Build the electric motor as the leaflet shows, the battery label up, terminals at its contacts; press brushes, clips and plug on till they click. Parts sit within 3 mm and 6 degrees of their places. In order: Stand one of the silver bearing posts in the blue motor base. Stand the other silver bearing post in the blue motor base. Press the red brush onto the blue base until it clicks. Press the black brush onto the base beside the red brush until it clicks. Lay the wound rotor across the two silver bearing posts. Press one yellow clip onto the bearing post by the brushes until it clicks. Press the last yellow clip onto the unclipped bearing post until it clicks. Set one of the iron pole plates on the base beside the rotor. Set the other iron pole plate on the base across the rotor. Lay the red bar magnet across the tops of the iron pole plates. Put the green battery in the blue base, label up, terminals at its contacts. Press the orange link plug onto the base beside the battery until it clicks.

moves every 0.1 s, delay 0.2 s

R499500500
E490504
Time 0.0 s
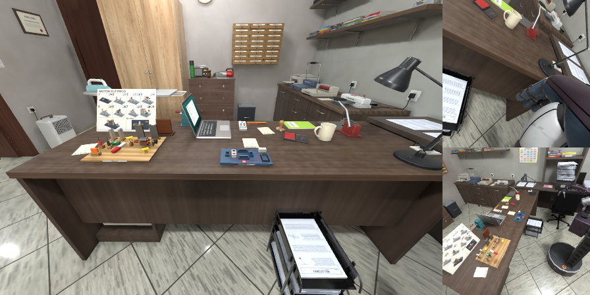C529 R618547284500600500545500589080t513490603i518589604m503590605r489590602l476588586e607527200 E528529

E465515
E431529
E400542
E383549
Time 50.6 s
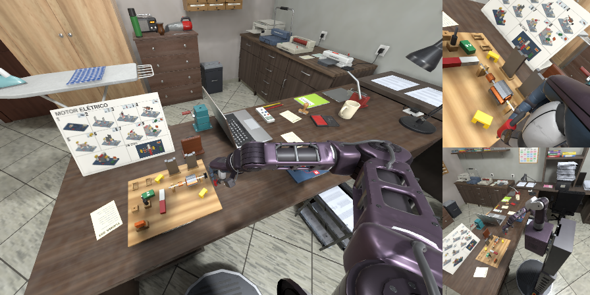C546 R502620327489599490426499568001t513531604i514551605m505538553r491535547l482535542e590569302 E487546

R555501518500502500500
R557501517500502499500
R557502516500502499500
R557501516500502499500
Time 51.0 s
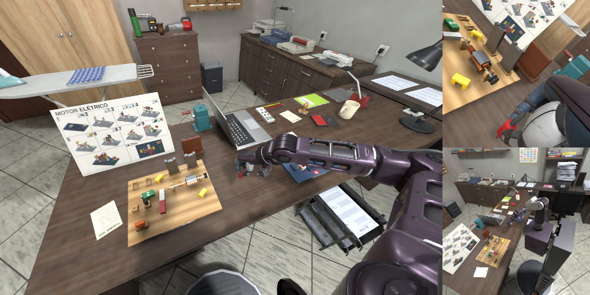C546 R525621335489599490428499569001t513531604i514551605m505538553r491535547l482535542e602564289 E487546

R557501515500502499500
R556501514500502499500
R557501514500502499500
R558502513500503499500
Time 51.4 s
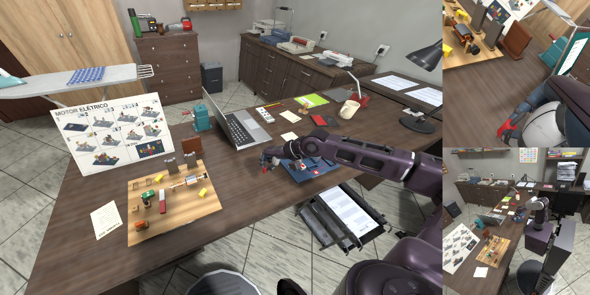C546 R545621341489599490430500571001t513531604i514551605m505538553r491535547l482535542e607562281 E487546

R558502512501503500500t502511497r500501500
R558502513501503500500
R557503514500503499500
R556505516500503499500
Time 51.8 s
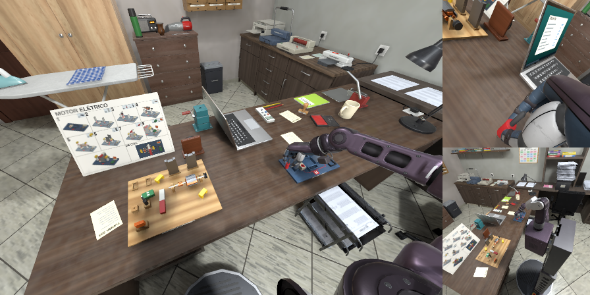C546 R572622347489599491433499574002t513530604i514551605m505538553r491536547l482536542e610560274 E487546

R549508519500504500500e493505516
R540512525500505500500e487508527
R525515528500504500500
R509518526499503500500
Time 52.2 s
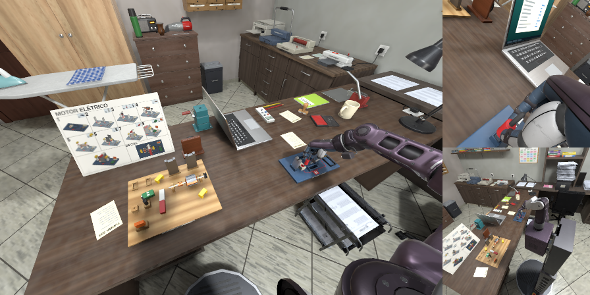C546 R592626355487599491438499578002t514530605i514551605m505538553r491536547l482536542e607562280 E487546

R499519518499502499500
R496518509500502499500
R497513502
R499507499
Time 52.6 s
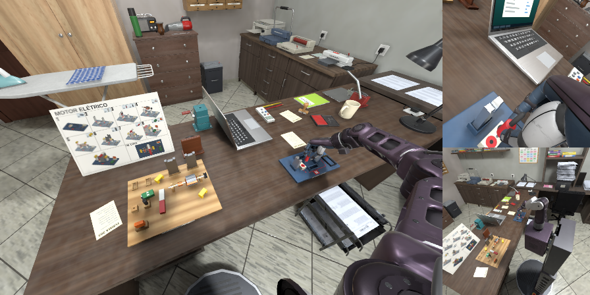C546 R595633363487599491440500580002t514530605i514551605m505538553r491536547l482536542e601568289 E487546

hold
hold
hold
hold
hold
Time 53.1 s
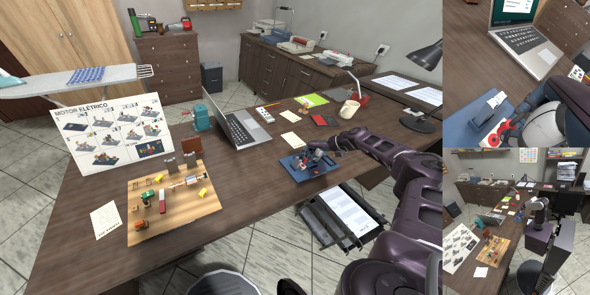C546 R595635363487599491441500580002t514530605i514551605m505538553r491536547l482536542e600569290 E487546

R498498500
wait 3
R499500498
R500502497
R500504497
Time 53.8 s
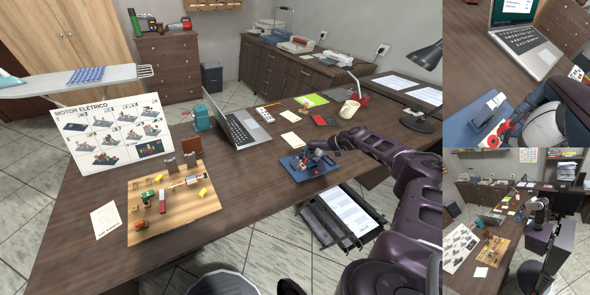C546 R594634363487599491440500580002t514530605i514551605m505538553r491536547l482536542e600568290 E487546

R500505498
R500505498500500501500
R500505499
R499505499
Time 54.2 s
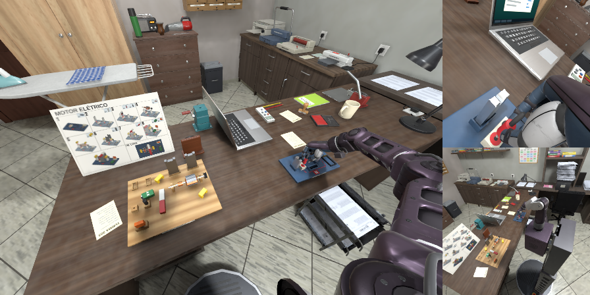C546 R595636363487599491440499580002t514530605i514551605m505538553r491536547l482536542e600570290 E487546

R499505499
R499505499
R499505499
R498504499
